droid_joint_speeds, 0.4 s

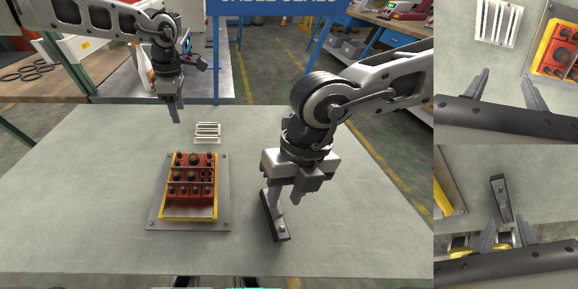R joints 121 40 -120 136 -65 71 75, 241 -139 108, -24 -3 -97, 12 -99 0, 38. L joints 116 22 -123 82 -61 73 -42, 503 120 133, -1 -1 -100, -100 1 1, 60. Torso joints 410. Base. Head 0 49. Camera 119 0 420, 66 0 -75, 0 -100 0

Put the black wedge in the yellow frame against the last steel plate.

[0.00, 0.00, 0.00, 0.00, 0.00, 0.00, 0.00, 0.65, -0.02, -0.02, 0.01, -0.08, 0.01, 0.03, -0.05, 0.45, 0.000, 0.000, 0.000, 0.000, 0.00, 0.00]
